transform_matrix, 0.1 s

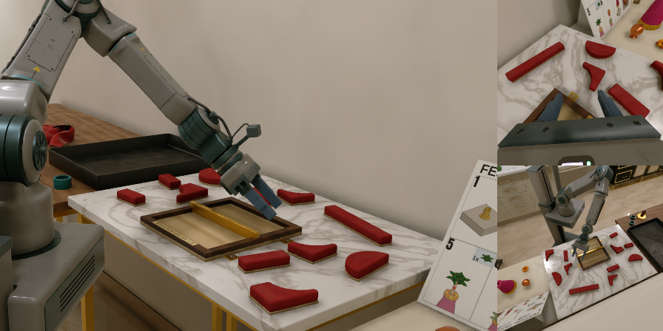R 353 -427 83, -8 -72 -69, -99 11 1, 67. Base. Camera -892 -479 515, 96 8 -27, 9 -99 4
matrix: -0.067 -0.994 -0.083 0.353 -0.689 0.106 -0.717 -0.427 0.722 0.009 -0.692 0.083; gripper: 0.067
base: 0.000 0.000 0.000

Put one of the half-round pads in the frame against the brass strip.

matrix: 0.079 -0.994 0.078 0.332 -0.696 -0.111 -0.710 -0.463 0.714 0.002 -0.700 0.083
